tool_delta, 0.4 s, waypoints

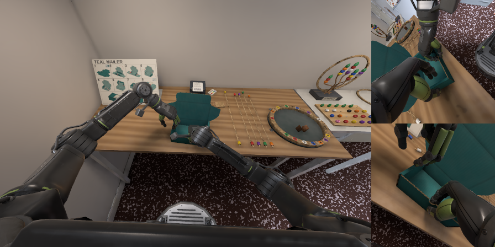R 30 572 361, -5 100 2, -3 -2 100, 0, tips 16 37 124, 19 53 124, 5 51 124, -10 43 56, -22 42 51. L -84 503 405, -5 100 1, -99 -5 13, 30, tips 15 -24 124, 24 -70 125, 6 -70 126, -10 -40 66, -22 -39 60. Base. Head 2 50. Camera 1417, 0 77 64, 100 0 0

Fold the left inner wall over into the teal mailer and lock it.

R499500502500500500527t499488500i502514501m500517500r500498506l500498505 L500500500500500500499t500500500i500500500m500500500r500500500l501500499 B499500500
